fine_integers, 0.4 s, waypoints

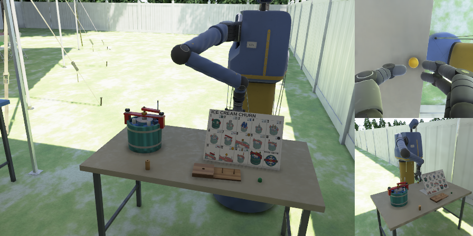R 388 -100 42, -3 -1 -100, -100 2 3, 32, tips 0 -28 159, 15 27 160, -15 27 160. Base. Camera 2317 -8 822, -91 -24 -35, -26 97 1
38833,-9979,4162,21749,-22248,-266,3227,0,-2800,15855,1517,2665,16000,-1517,2690,16019,0,0,0

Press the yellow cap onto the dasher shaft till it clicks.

39147,-10160,649,21734,-22247,-262,3223,0,-2781,15864,1517,2590,15984,-1517,2615,16003,-2,-2,-1
